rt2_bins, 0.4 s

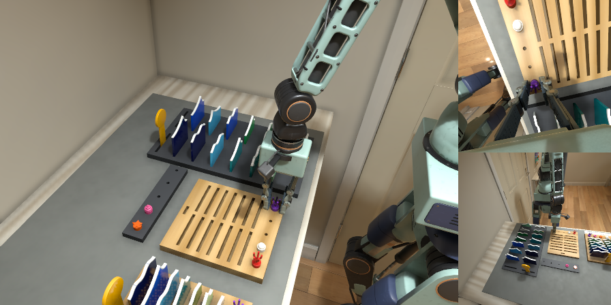R 374 130 51, 0 -1 -100, 100 1 0, 26. Base. Camera 308 710 688, 23 -72 -65, -94 -34 4

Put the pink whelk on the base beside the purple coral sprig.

0 128 128 139 128 128 128 207 128 128 128
